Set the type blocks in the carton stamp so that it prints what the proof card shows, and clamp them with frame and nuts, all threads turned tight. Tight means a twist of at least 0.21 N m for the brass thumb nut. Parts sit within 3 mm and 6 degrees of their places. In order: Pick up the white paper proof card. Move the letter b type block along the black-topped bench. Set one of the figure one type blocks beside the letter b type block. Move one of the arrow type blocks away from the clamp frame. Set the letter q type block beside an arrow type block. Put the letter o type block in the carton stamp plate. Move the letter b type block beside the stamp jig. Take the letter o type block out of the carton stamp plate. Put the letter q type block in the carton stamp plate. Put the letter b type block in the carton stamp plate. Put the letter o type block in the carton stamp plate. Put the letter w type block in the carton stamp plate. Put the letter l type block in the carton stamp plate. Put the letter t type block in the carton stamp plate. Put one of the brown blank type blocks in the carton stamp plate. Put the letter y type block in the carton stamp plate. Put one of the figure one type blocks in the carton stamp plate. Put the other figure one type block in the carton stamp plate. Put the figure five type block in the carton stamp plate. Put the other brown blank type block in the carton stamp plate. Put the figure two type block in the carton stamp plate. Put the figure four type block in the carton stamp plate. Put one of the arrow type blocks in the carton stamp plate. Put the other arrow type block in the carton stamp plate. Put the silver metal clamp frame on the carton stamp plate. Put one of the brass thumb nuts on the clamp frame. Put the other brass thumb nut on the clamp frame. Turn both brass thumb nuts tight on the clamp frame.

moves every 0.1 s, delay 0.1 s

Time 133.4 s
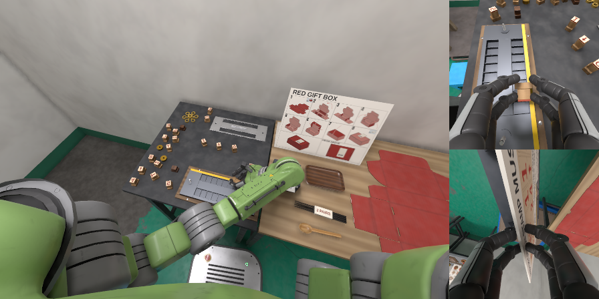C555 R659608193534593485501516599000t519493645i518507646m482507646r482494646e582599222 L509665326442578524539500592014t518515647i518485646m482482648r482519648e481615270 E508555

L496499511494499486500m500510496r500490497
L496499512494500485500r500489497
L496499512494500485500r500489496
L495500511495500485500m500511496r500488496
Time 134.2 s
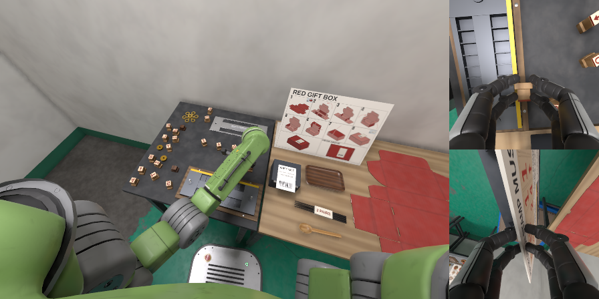C555 R660609193534593485501516599000t519493645i518507646m482507646r482494646e582599222 L508665336485599506538500592014t518515647i518485646m482483647r482518648e469618274 E508555

L495500512494500485500m500513495
L495500512495500485500r500486495
L496501512495500485500m500514495r500485495
L496501512494500485500m500515494r500485494
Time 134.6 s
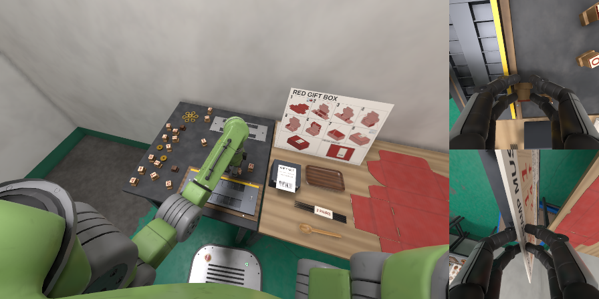C555 R660608193534593485501516599000t519493645i518507646m482507646r482494646e582599222 L508666341508600497539500592014t518515647i518485646m482482647r482518647e465618278 E508555

L495500512494500485500
L495501511495500485500r500484494
L496502511495500485500m500516494r500484494
L496505511494500485500
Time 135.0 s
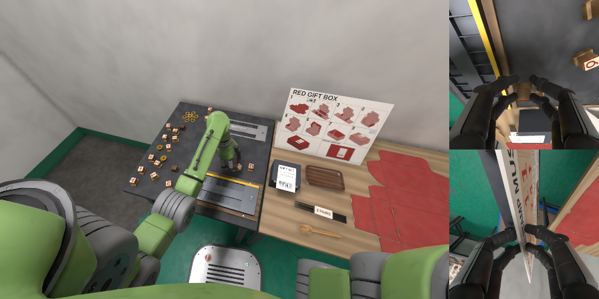C555 R660609193534593485501516599000t519493645i518507646m482507646r482494646e582599222 L507666346530595487539500592014t518515647i518485646m482482647r482517647e461618283 E508555

L496510510494500485500m500517493r500483493
L496515507494500485500
L496517506495499486500m500518493r500482493
L497515504496499489500
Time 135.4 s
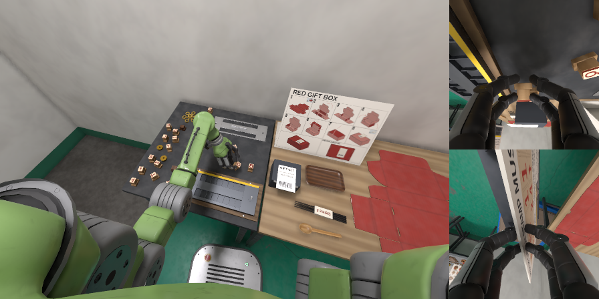C555 R660608192534593485501516599000t519493645i518507646m482507646r482494646e582599221 L507671349547586479539501592014t518515647i518485646m482482647r482517647e458619287 E508555

L497510502498500492500m500519493
L498505501r500481493
Lm500520492
Lr500481492
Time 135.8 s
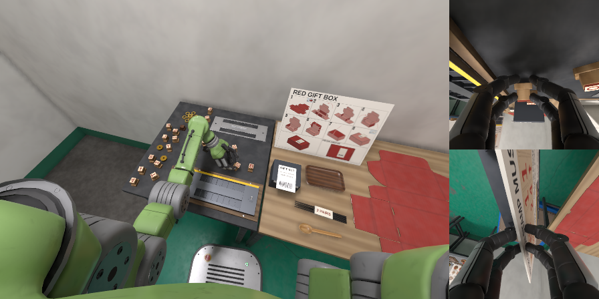C555 R660608192534593485501516599000t519493645i518507646m482507646r482494646e582599221 L507675351555580477539500592014t518515647i518485646m482482647r482517647e456621290 E508555

Lr500480492
Lm500521492
Lm500521491
Lm500522491r500479492
L499501499
L499503499r500479491
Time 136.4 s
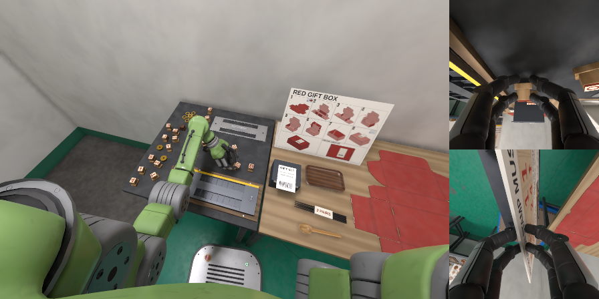C555 R660608192534593485501516599000t519493645i518507646m482507646r482494646e582599221 L507675351555580477539500592014t518515647i518485646m482483647r482517647e456621290 E508555

L499503499m500523491r500478491
L498502500m500523490
Lm500524490
L499501499r500478490
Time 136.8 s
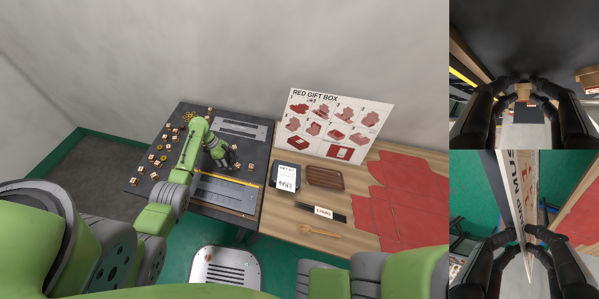C555 R660609192534593485501516599000t519493645i518507646m482507646r482494646e582599222 L507676351555580477539499592014t518515647i518485646m482483647r482517647e456621290 E508555

Lr500477490
Lm500525490
Lt500503500i500496500m500522490r500480491
Lt500510500i500489500m500516491r500486492
Rt499523486i501464475m501465477r501537471 Lt500517499i500481500m500509493r500493493
Lt501518499i500480500m500506494r500496494
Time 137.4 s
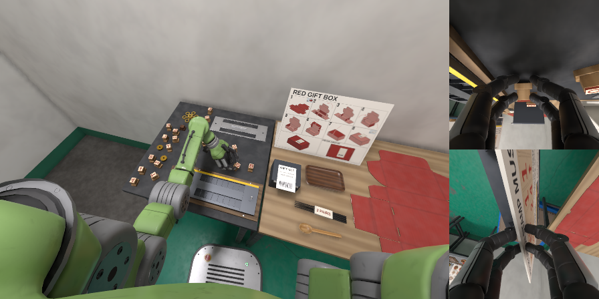C555 R660609193534593485501516599000t519493645i518507646m482507646r482494646e582599222 L507676351555580477539499592023t518520647i518481646m482483646r482518646e456621290 E508555

Lt501514499i500483500m500503495r500497496
Lt500502500i500487500m500501497r500499498
Lt500496501i500492500m500499499r500501499
Lm500497501r500503501
